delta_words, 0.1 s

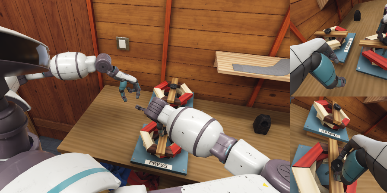R 110 705 670, 0 100 1, 61 -1 79, 22, tips 17 29 152, 25 87 155, 9 56 78. L -70 656 876, 12 96 -23, -90 1 -44, 32, tips 21 -22 153, 22 -94 155, 8 -54 93. Base. Camera 839, 1 60 80, 100 -1 0

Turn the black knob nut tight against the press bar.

R up 1 near 1 cw 4 close 15t518529491i501475493m500500500 L near 1 close 1t500500500i500501500m500500500 B500500500
